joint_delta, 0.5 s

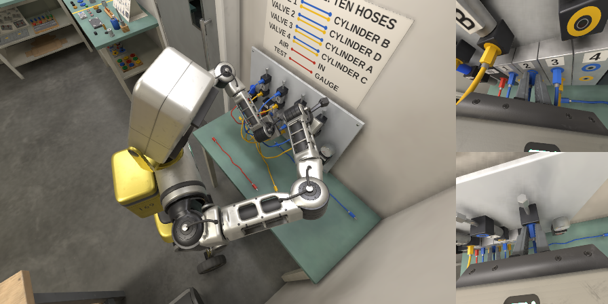R joints 102 13 -100 83 62 -62 -114, 604 23 305, 69 17 -71, 25 -97 1, 15. L joints 92 21 -125 96 36 -89 -90, 553 200 147, 68 53 -51, 20 -80 -56, 13. Torso joints 465. Base. Camera 110 -379 986, 16 51 -84, 93 -37 -5

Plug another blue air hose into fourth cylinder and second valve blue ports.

R498488509454529508458486 L499498501500502498500487 B500500500
